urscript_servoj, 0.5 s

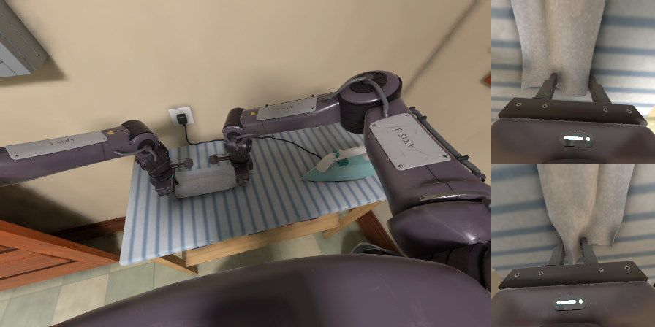R joints 90 17 -116 84 -64 2 68, 492 -68 13, 1 0 -100, 100 0 1, 29. L joints 90 36 -114 92 -65 -2 56, 489 181 18, 1 0 -100, -100 0 -1, 60. Torso joints 780. Base. Camera 129 -13 631, 57 -12 -81, -20 -98 0
servoj([1.5707, 0.2977, -2.0208, 1.4710, -1.1189, 0.0341, 1.1825]) # right
rq_move(187) # right
servoj([1.5681, 0.6305, -1.9929, 1.6114, -1.1406, -0.0279, 0.9799]) # left
rq_move(117) # left
set_torso([0.780])
set_base([0.000, 0.000, 0.0000])

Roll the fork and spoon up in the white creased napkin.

servoj([1.5670, 0.3007, -2.0188, 1.4743, -1.1192, 0.0370, 1.1822]) # right
rq_move(230) # right
servoj([1.5642, 0.6338, -1.9924, 1.6155, -1.1387, -0.0304, 0.9805]) # left
rq_move(197) # left
set_base([0.000, 0.000, 0.0004])
